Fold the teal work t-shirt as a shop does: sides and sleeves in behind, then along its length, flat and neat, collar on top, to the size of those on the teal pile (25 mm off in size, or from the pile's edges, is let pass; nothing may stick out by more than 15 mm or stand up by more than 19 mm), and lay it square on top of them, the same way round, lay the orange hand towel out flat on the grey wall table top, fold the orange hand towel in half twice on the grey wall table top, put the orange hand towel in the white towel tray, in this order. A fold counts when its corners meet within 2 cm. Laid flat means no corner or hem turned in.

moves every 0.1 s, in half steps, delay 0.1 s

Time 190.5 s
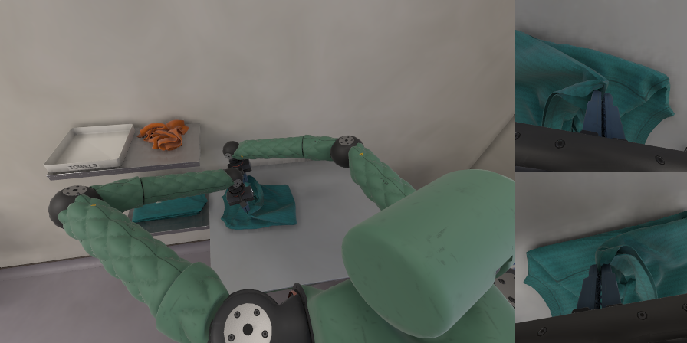C542 R488720470526596504596473511004e586629418 L492719422526596503404527489002e385623345

R498500499 L499502497
R494504499 L494506495
R489508499 L487510494499500497500
R485512499501500498500 L484514492
R478518499 L480520491502500496500
R476522500 L476524489502500496500
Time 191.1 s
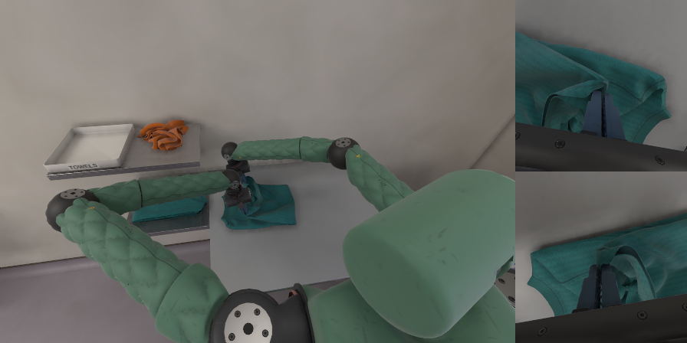C542 R485723470527596504596473511004e580632416 L489722422528596503405528489002e383626342

R476524500 L475526488500500496500
R477526502501500498500 L476526489500500496500
R477528502 L477528487502500496500e493518486
R478528500501500498500 L479530488502500496500e494516488
R482524500501500498500 L483526490500500496500e495514491
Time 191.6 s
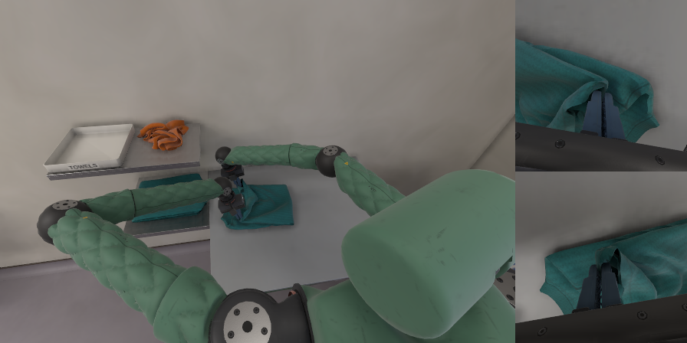C542 R478730471528596503595472510004e569639411 L482730419532595504406532490002e380629336

R489520499 L487520490
R492514498 L493514492501500498500
R496510498 L496510494
R499502497501500498500 L500504496
R502498496
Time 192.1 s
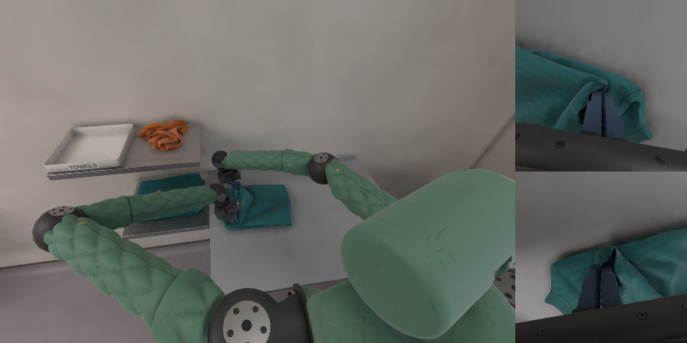C542 R475736471529596503595471510004e564643409 L479735417534594504407534490002e379631334

hold
hold
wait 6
R499498497500500500510 L499498497500500500510
R497498496500500500516 L495498497500500500518
R495496496 L493498497
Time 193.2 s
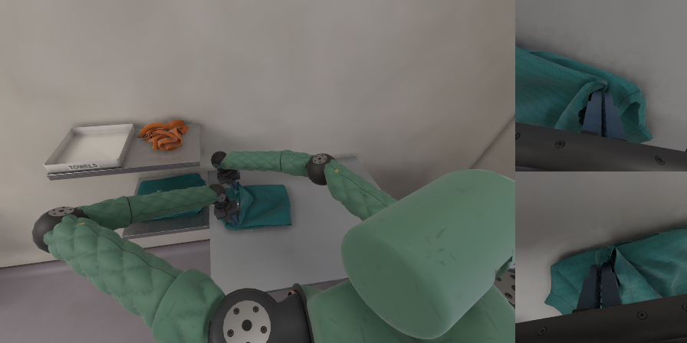C542 R474736471530595503595470510012e563643408 L479736417534594504407534490010e378631333

R495496496 L493496497
R495496496 L496496498
R497494496 L496494498
R495486497 L493486497
R491480496 L489480495
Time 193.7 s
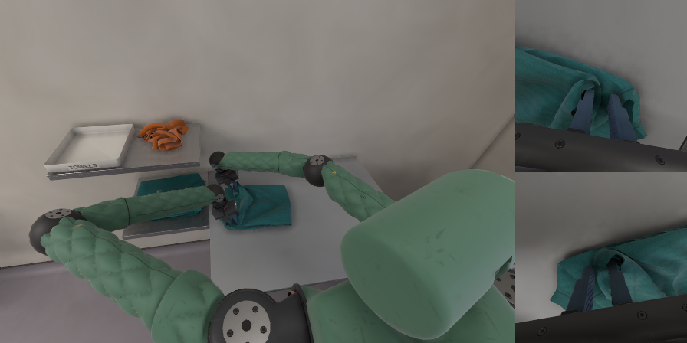C542 R472735471530595503595470510020e561643407 L477735417534594504407534490020e378631331

R492482494 L493482497
L497492496
hold
hold
hold
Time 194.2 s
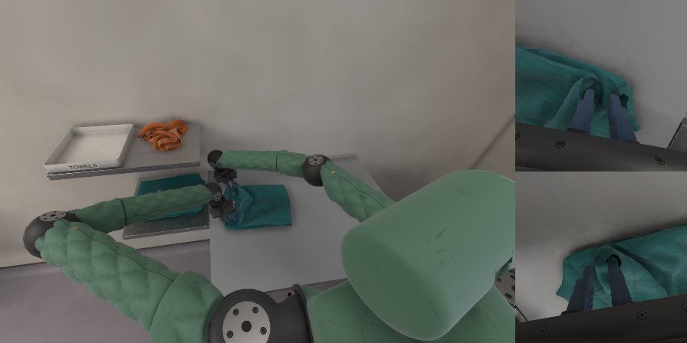C542 R471733471530595503595470510020e560643406 L475733417534594504407534490020e377631330

R504488497499500506500 L503488499500500504500
R502476496499500511500 L501476498498500508500
R504464495499500515500 L503464499498500513500
R506458492499500522503 L504456500499500517503e510476525
R518452491498500523500 L514448504499500522500e520470543
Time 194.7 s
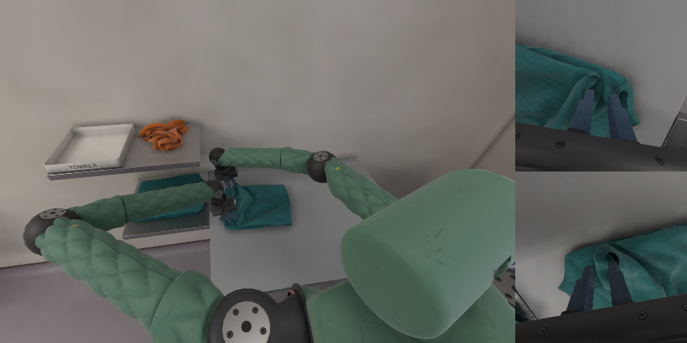C542 R470728470522598503597478511020e570638412 L475728417528596503405528490020e378627332

R533450487496500522506 L525448507497500525500
R548456487496500518500 L543458512496500522500
R561470487498500514500 L555468515498500519504
R565476489498500510500 L559476515499500517500e549480579
R567478490498500508503 L561478516498500514500
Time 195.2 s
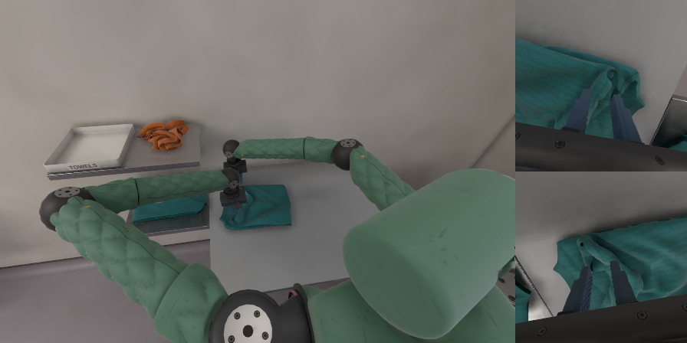C542 R481719468505600501599495511026e595631420 L484718420509600501401509489027e387619348

R556482489499500506500 L554482512498500510500
R549484490498500504500e539498505 L544484510498500508500
R535486492498500504500 L532488506501500507500
R527490495 L525490503500500504503
R515494496 L515494501
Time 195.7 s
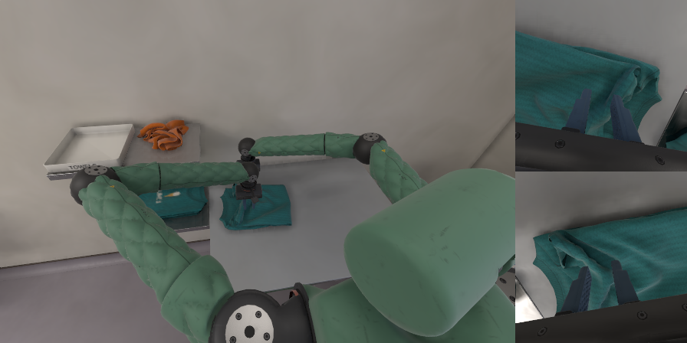C542 R493715466500600501599500511029e609628422 L496715423500600500401500489027e396616359

hold
hold
hold
hold
hold
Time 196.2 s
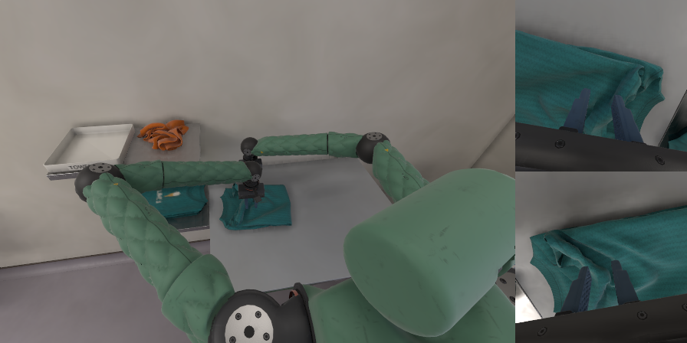C542 R495715466500600500599499511029e610628422 L497714424500600500401500489030e396616360

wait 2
Re485516499 Le506508507
hold
R504496497e487522498 Le503514504
Re487522500 L503494499e503516504
Re486528498 Le502522501
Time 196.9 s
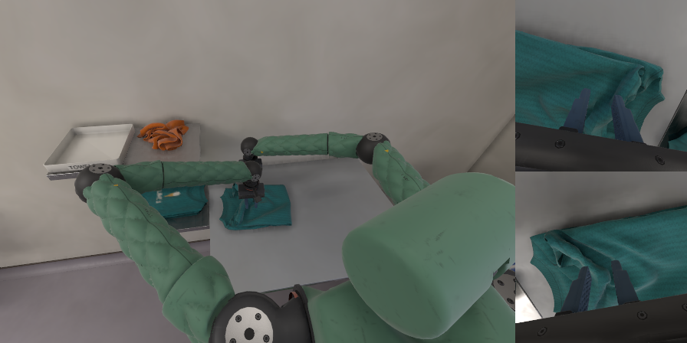C542 R495715466501600501599499511029e611629422 L497714424500600500401500489030e396618360

hold
R503494499e487526498 Le502522501
Re487528498 Le502526501
Re487534498 Le500532500
Re487530498 Le502526501
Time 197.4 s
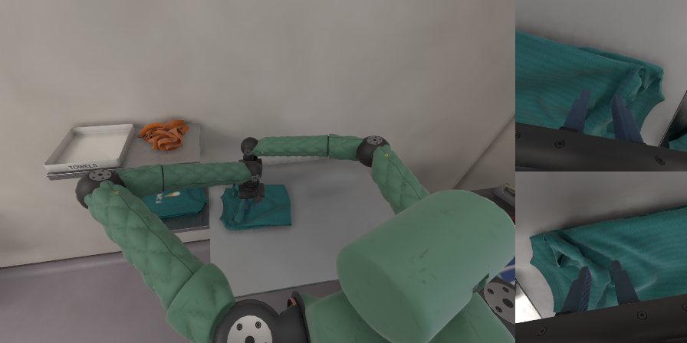C542 R495715466500600501599499511029e611633422 L497714424500600500401500489030e395622358

Re487532498 Le502526501
Re487536498 Le502532501
Re487530498 Le502528501
Re486530498 Le502528501
Re486532498 Le502530501
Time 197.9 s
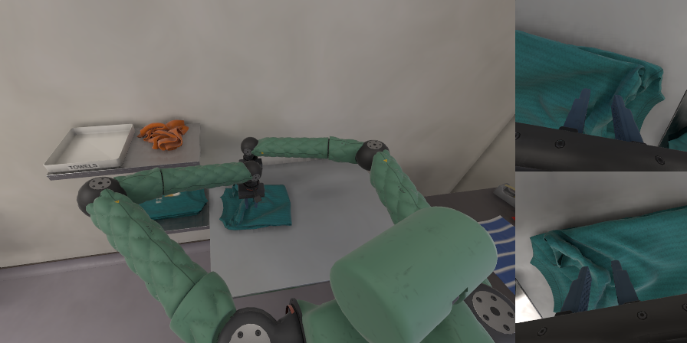C542 R495715466500600501599499511029e612638422 L497714424500600500401500489030e394627356

Re487532498 Le502532501
Re487532498 Le502528501
Re486532498 Le504528502
Re486534498 Le503530499
Re486536498 Le503534499
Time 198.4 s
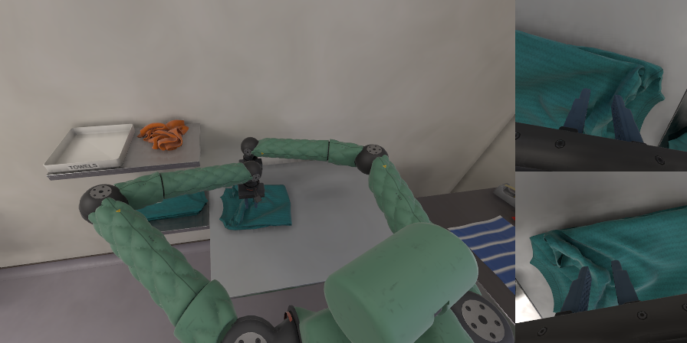C542 R495715466500600501599499511029e613643421 L497714423500600500401500489030e394634355

Re486536498 Le503534499
Re486536498 Le502536501
Re486534498 Le504532502
Re486534498 Le504532502
Re486534498 Le504532502
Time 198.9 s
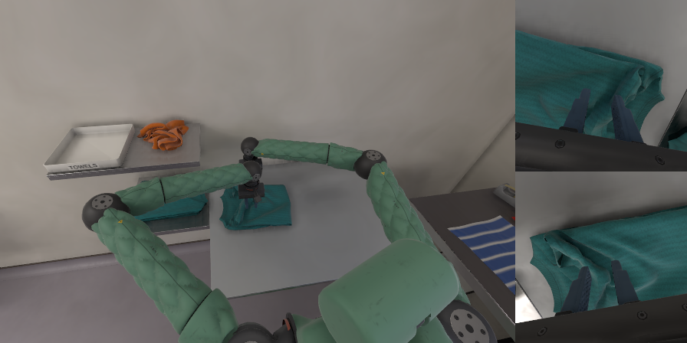C542 R495715466500600501599499511029e613648420 L497714424500600500401500489030e394640353

R501498498e484534497 Le504532502
Re484534497 Le504532502
Re484534497 Le504532502
Re486530498 Le505528503
Re485528499 Le505524504
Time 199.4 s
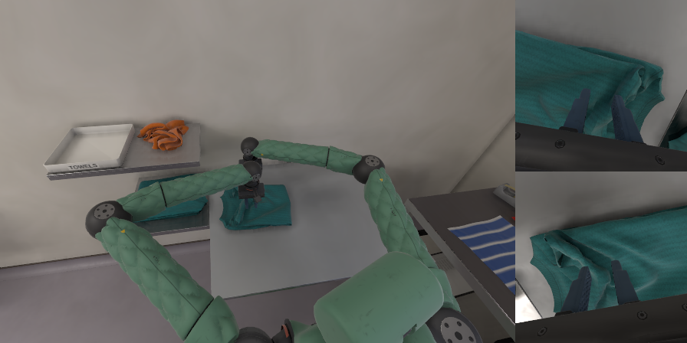C542 R495715466500600501599499511029e613654419 L497714424500600500401500489030e394647351

Re485526499 Le505522504
L503498499
Re485522499 L503500499e504518506
R503498499 Le504516506
hold
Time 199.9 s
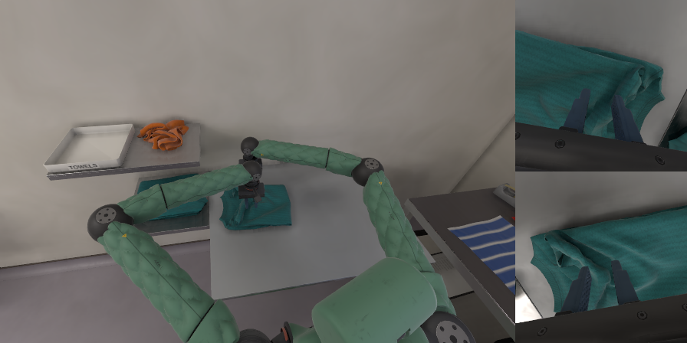C542 R495715466501600501599499511029e613657419 L497715423500600500401500489030e394650351

hold
hold
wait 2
R505496498 L505496498502504501500
R507494499502500501503 L507496499504510502500
R513494500506500501500 L512494499503518504500
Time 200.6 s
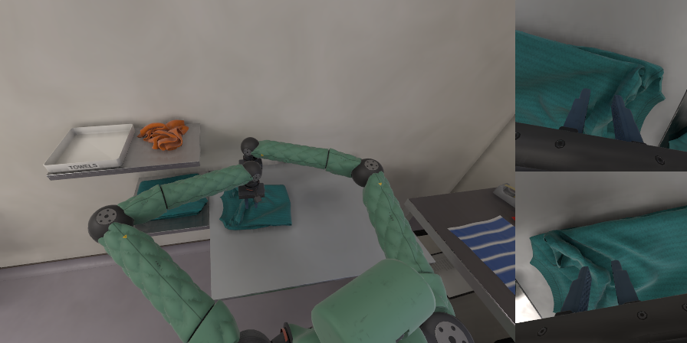C542 R495715466501600501599499511029e614656419 L497714424500600501400500491030e394650351

R517494501506500501500 L516494499503524504500
R521492503508500502500 L521492499505530504500
R521492503508500502500 L522494500506536505500
R523492502508500502500 L525494499506538505500
R523492502508500502500 L525494499506538505503
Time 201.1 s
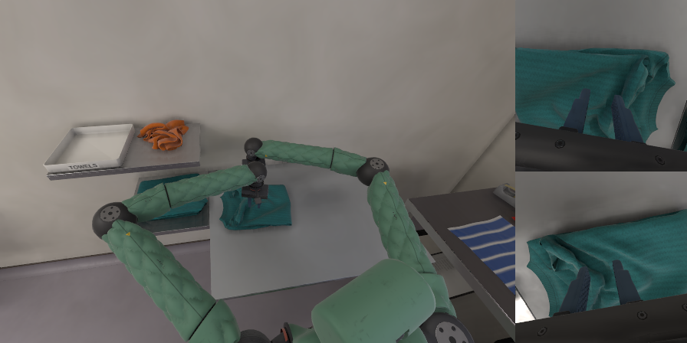C542 R499714467500600507599500511032e619654419 L502713424497600505402496517030e397649354

R524492505510500502500 L523492498506538505500e511498514
R524492505511500501500 L522494500506538505500e513498515
R522492504511500501500 L524494500507536503500e513500515
R523494502508500502503 L527494499507538503500e512506517
R525496503508500502500 L525494499506538505500
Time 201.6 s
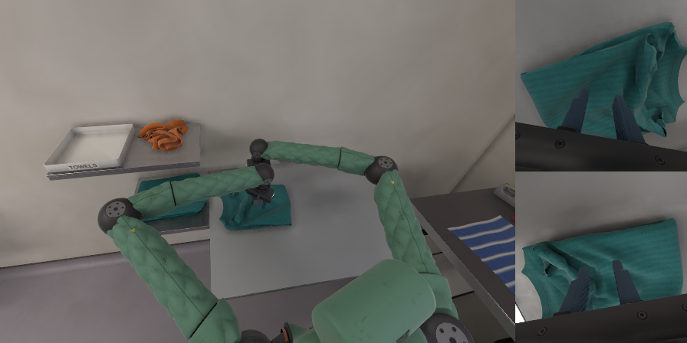C542 R505712469498599516599500511032e627652418 L507712424496599512413490549033e400648357

R524496505508500502500 L525496499506538505500
R524494505511500501500 L524496500506538505500
R523496502511500501500 L525498499506538505503
R522494504510500502500 L525496499507536508500e514502518
R522496504508500502500 L523496498507536508500e515498516
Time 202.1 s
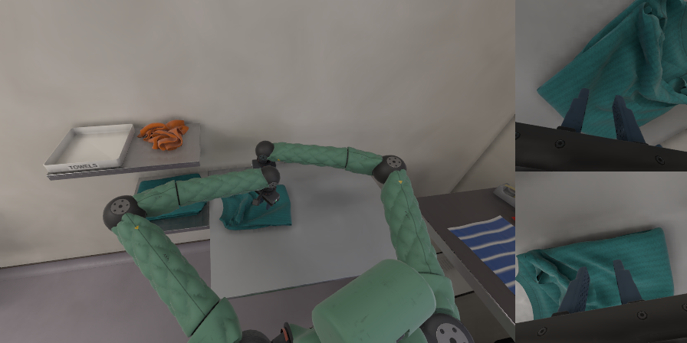C542 R511712470497597524599500511035e633651417 L513712424497598519436483575033e402648360

R524496505508500502500 L522496500508536511500
R522498501511500501500 L521498499507534512500
R522498504511500501500 L522500500508534515500
R523498502510500502503 L522500500508534515500
R524500505510500502500 L522500500508536515500
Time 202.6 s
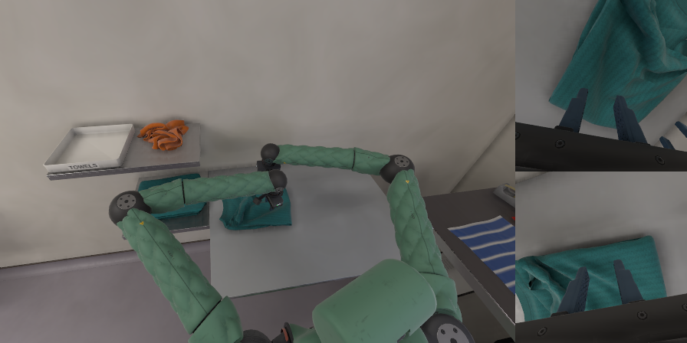C542 R516712472496594533599500511035e640649416 L519712425493596528465472589036e406646364

R522500504509500500500 L523498498507536514500e521492517
R521500503509500500500 L523500498507534514500
R522500501510500502500 L522500500508534515500
R523500502510500502500 L522500500508536515500
R522500504511500501500 L523500498508534515503
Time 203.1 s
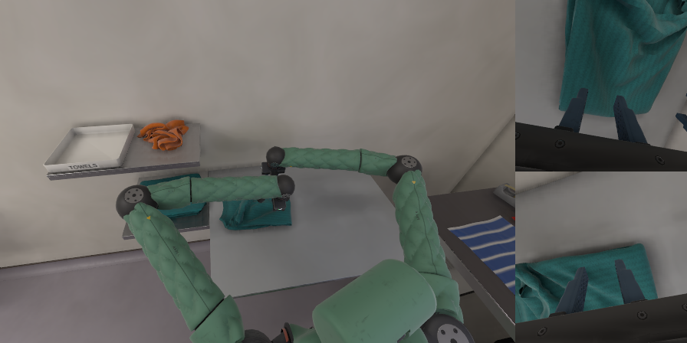C542 R522713473495591541599500511038e646649415 L524713425491593537499463593036e411643367

R522500504511500501500 L522502500508534515500
R521500503510500502500e512504499 L522502500507534514500
R521500503508500502500 L522502500507534514500
R519502502509500500503 L523500498508536515500e515496511
R519502502511500501500 L521502497508534515500e513496510
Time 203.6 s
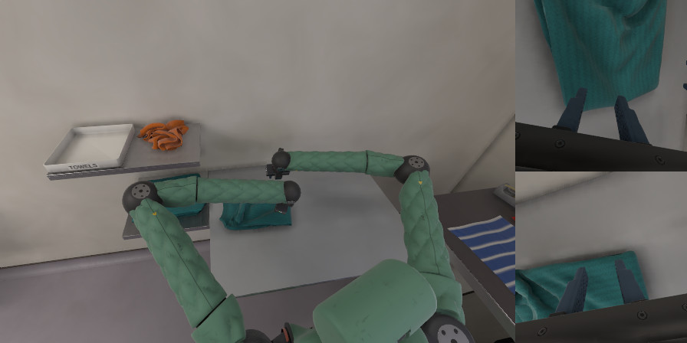C542 R527714474495587548599500511038e651648413 L530714425492589546533459585039e415641369

R519502502510500502500 L521502499508532515500e515498511
R519500502508502502500 L520502500507532519500
R519502502508502502500 L521502499507532523503
R520502500509502500500 L519502498507530523500
R522506501509502500500 L519502498507530523500
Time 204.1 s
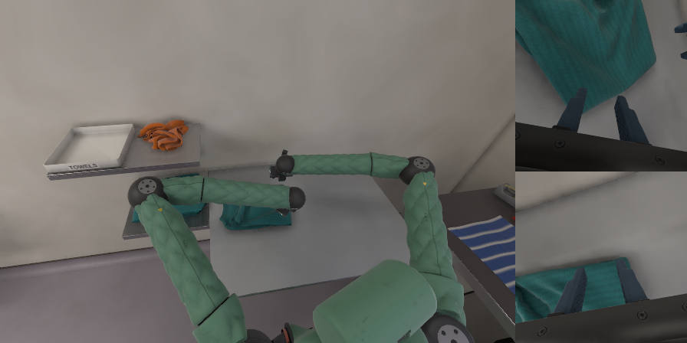C542 R531715475494583556599500510041e656648412 L534715425492584554564463568042e420637372

R517504501508500502500 L519504498507530523500
R517506501508500502503 L519506498507530523500
R517504501511502501500 L518506500507530523500
R517506501511502501500 L519506498507530523500e526488515
R516506499508502502500 L517506497508530521500e525486512
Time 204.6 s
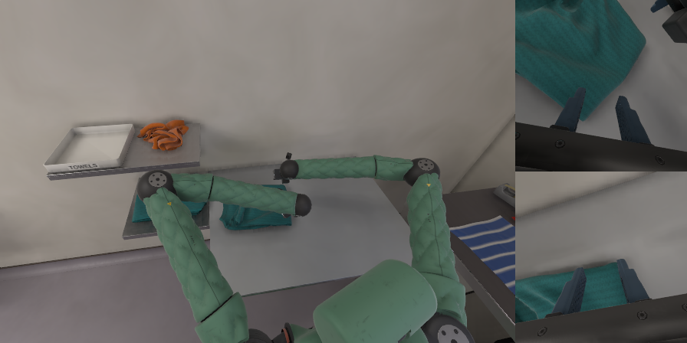C542 R536717476495578563600500509044e660650411 L539717425491579561586475545042e427633375

R516506499508500502500 L517504497508530521503
R513506500509500500500 L516506499507530523500
R513508500509502500500 L516508499507530523500
R511506501508502502500 L514506498506526520500
R509504500506502501500 L512504499506522516500
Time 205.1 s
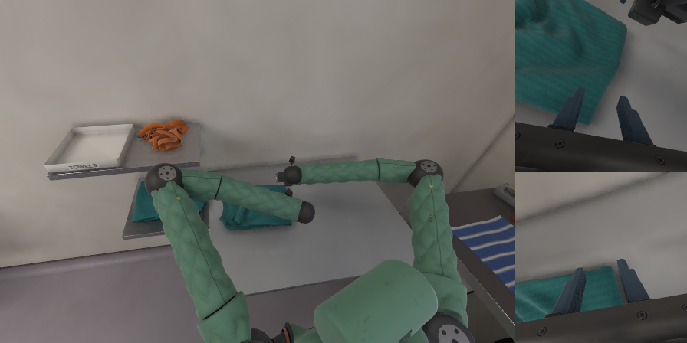C542 R540720476495573568600500508044e663651411 L543720425493573568598492518045e433629377

R507502499504500500500 L507502499505516513500
R504500497 L504502497503510508500
R504498497502500501500 L504500497500506504500
R501498498e492502503
Re492502503
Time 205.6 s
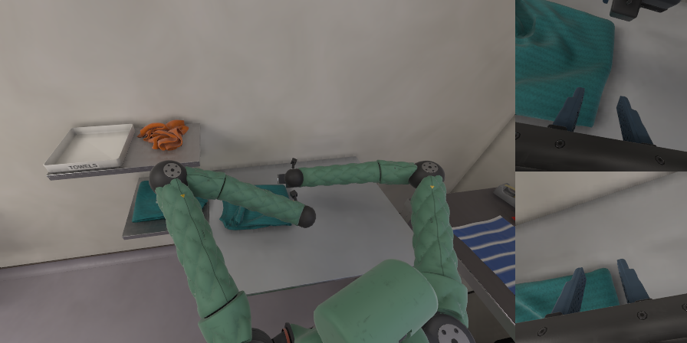C542 R541721477494571570600500508044e664652411 L545721425494571570600501508045e434628378

hold
hold
hold
R501502498 L499502497502500501500
R499510497501500503497 L498510499501502503496
R499518497499498506500 L496518500499502506500
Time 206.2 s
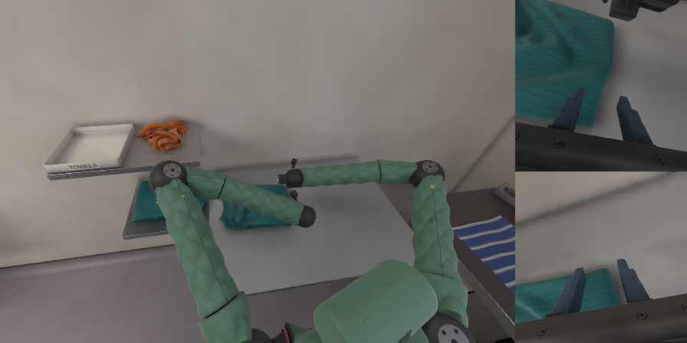C542 R541722477494571570600500508044e664652411 L544722425494570571600501507045e435629378

R497524496498498508500 L494524499498502508492
R497532496499496511497 L494530499499504511500
R497538496499496511496 L493536501501504512500
R499538497500496509500e504538506 L496540500500502509500
R499538497499498506500e499532506 L499542497
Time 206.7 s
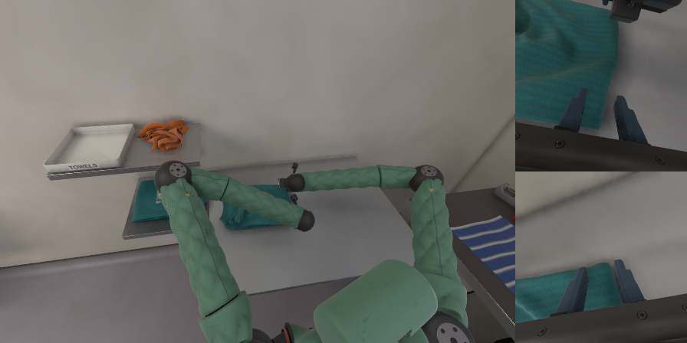C542 R540730476487571569599509510037e667660411 L543730426490570571599509505037e438632382

R499534497 L501534498
R499530497 L499528497e508522515
R498518499 L499520497
R501510498 L499514497
R501506498
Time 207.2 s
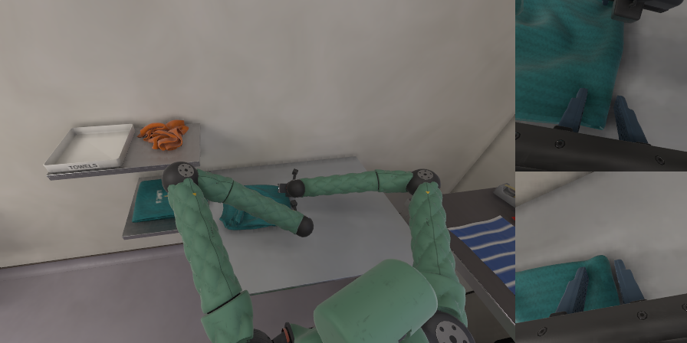C542 R540738477485571569599511511037e667664412 L543738426490570570599510504037e440636385

L501502498
hold
L501502498500500500500
hold
R501500498500500500495 L501502498498500499494
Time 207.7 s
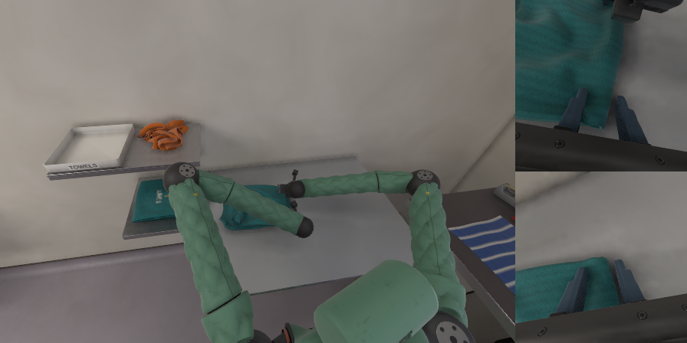C542 R540738476485570569599511511037e667665412 L543738426489570571599511504038e441636385

hold
hold
hold
R500500500501500498494 L499502497500500500494
hold
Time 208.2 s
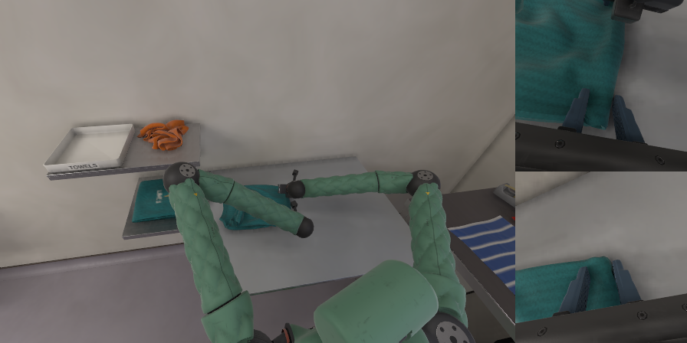C542 R540738476484570569599511511027e667665412 L543738426489570571599511505027e441635385

hold
R501500498498500499494 L500502500499500497494
hold
hold
R501502498500500500494 L501504498498500499493
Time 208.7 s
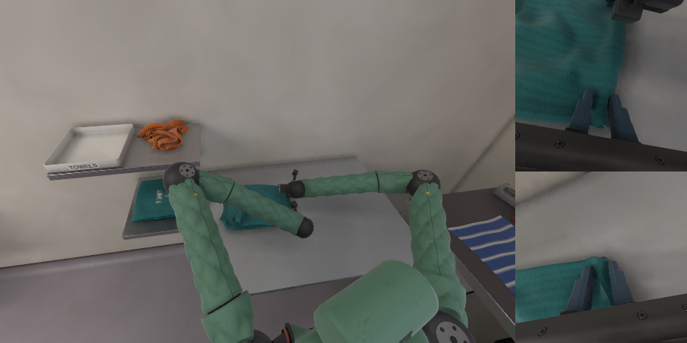C542 R540738476484570569599511511022e667665412 L543738426489570571599511505023e441636385

hold
hold
hold
R498502499499500497493 L498504499500500500492
hold
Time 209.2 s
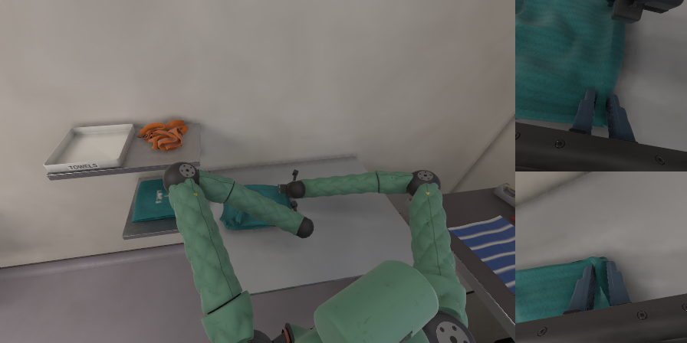C542 R540738476484570570599511511013e667665412 L543738426489570571599511505013e441636385

hold
hold
R499502497500500500495 L500504500498500499494
hold
hold
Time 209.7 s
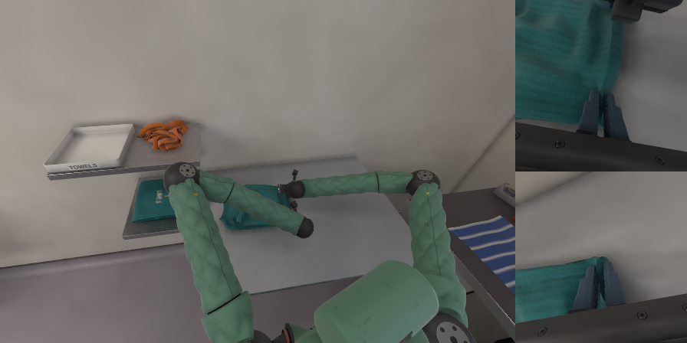C542 R540738476484570570599511511010e667665412 L543738426489570571599511505008e441635385

hold
R500502500498500499495
hold
hold
R499504497
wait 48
R501498498498502499500 L501498498
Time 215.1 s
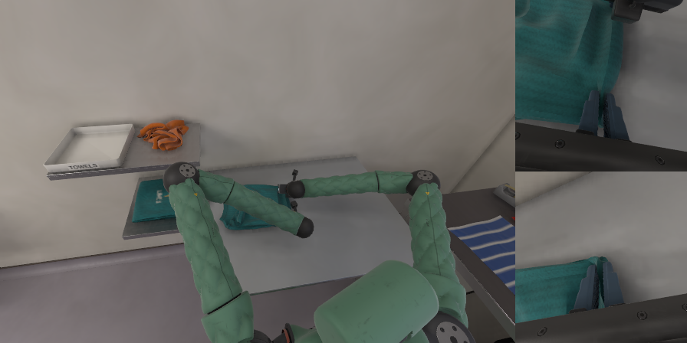C542 R540738476485570570599511511008e667665412 L543738426489570571599511505008e441635385

R500490500498504499500 L501492498
R500480500500506500500 L501482498498498499500
R501470498500506500500e490490502 L501470498
R502460496500504500500e494480499 L504458497501498498500
R501450498500504500500 L506452496
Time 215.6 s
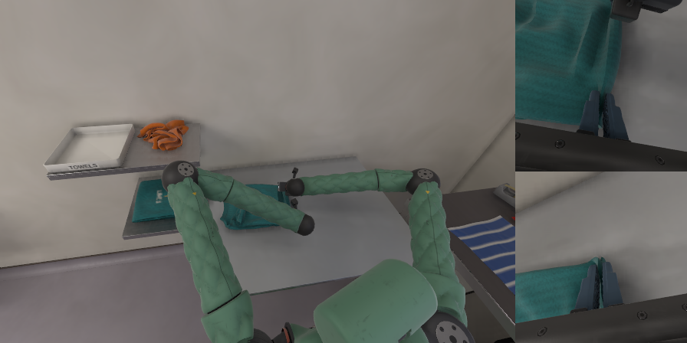C542 R540733477487570570599511507007e666661412 L543733426488570570599511506007e440632383

R504450500 L508450497500498500500
R508452502 L509452500
R511456501 L509458500
R507464499e502486496 L507466499
R505474498 L507472499
